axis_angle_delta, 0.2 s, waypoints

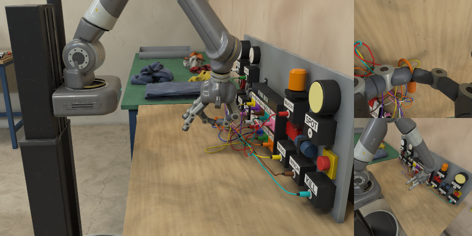R 493 -118 161, -1 29 -96, -97 22 8, 0, tips 0 -14 157, 30 95 176, 0 9 159, -30 105 172. Base. Camera 290 -1255 573, 6 95 -32, 100 -7 -1

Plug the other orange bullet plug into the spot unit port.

position: 1.5 -4.0 1.0; rotation: 0.00 0.00 -1.00 11.5; thumb: 0.0 0.9 -0.5; index: 0.0 0.0 0.0; middle: 0.0 -1.5 -0.9; ring: 0.0 0.3 -0.2
base: 0.0 0.0 0.0
